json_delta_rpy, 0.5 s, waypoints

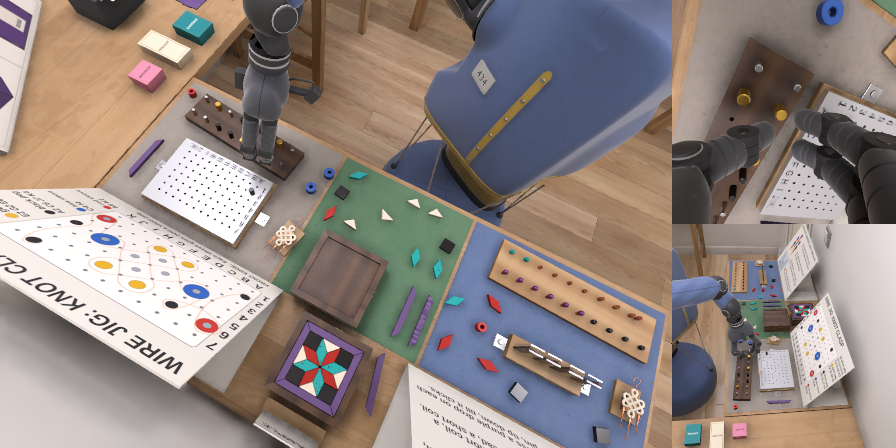R 669 -112 65, 24 7 -97, 59 78 20, 15, tips 0 -19 177, 15 18 178, -15 18 178. Base. Camera 757 255 634, -22 -26 -94, -86 50 6

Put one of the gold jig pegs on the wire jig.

{"arm": {"position": {"x": 0.7, "y": 0.0, "z": -23.1}, "thumb": {"thumb_x": 0.0, "thumb_y": -0.4, "thumb_z": -0.1}, "index": {"index_x": 0.0, "index_y": 0.1, "index_z": 0.0}, "middle": {"middle_x": 0.0, "middle_y": -0.3, "middle_z": 0.1}}}
